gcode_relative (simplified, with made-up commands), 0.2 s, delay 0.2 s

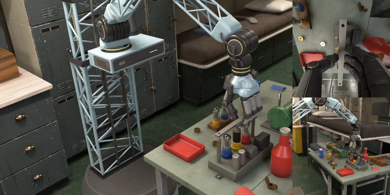R 857 -49 168, 0 0 -100, 100 1 0, 13, tips 0 -19 175, 30 17 178, 0 18 178, -30 18 177. Camera 1500 -961 826, -70 55 -45, 65 76 -9

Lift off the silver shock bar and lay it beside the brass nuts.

G91 G1 X-6.0 Y0.5 Z8.7 A0.0 B-0.1 C-4.0 S0.0
M100 (thumb) 0.0 -1.0 0.1
